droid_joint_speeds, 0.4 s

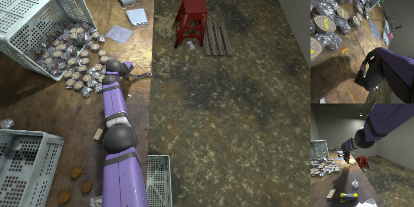R joints -20 51 32 22 -50 -22, 702 174 49, -3 -27 -96, 96 26 -10, 0, tips 19 32 104, 19 62 105, 7 32 70, -8 28 64, -17 31 57. Torso joints 245. Base. Camera 256 2 752, 36 1 -93, 3 -100 0

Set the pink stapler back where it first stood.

[0.18, 0.12, -0.23, -0.55, 0.03, 0.95, 1.00, 0.000, 0.000, 0.000, 0.000, 0.000, 0.000, 0.000, 0.000, 0.000, 0.000, 0.000, 0.000, 0.000, 0.000, 0.000, 0.000, 0.000, 0.000, 0.000]
